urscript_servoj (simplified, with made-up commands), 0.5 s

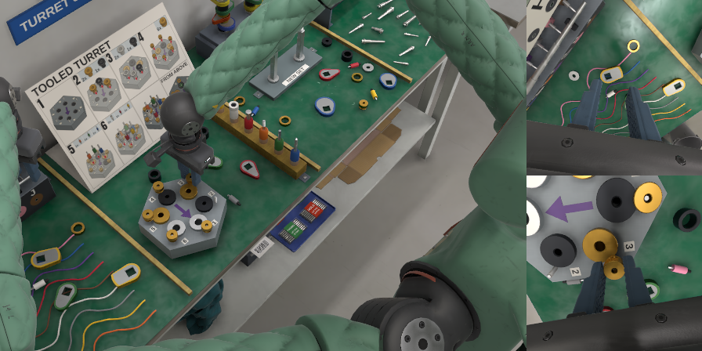R joints 127 -5 -129 98 -48 51 153, 659 222 82, 0 1 -100, 98 20 0, 22. L joints 121 63 -114 93 104 -93 -27, 785 512 232, 0 0 -100, -82 -57 0, 29. Torso joints 451. Base. Camera -23 643 1198, 42 -40 -82, -67 -74 2
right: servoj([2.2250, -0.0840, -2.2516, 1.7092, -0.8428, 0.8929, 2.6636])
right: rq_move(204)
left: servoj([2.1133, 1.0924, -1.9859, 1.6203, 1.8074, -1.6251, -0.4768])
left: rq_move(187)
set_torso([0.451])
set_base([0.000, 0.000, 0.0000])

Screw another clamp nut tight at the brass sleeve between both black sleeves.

right: servoj([2.2062, -0.0698, -2.2319, 1.7086, -0.8730, 0.9141, 2.5573])
right: rq_move(169)
set_base([0.000, 0.000, 0.0001])
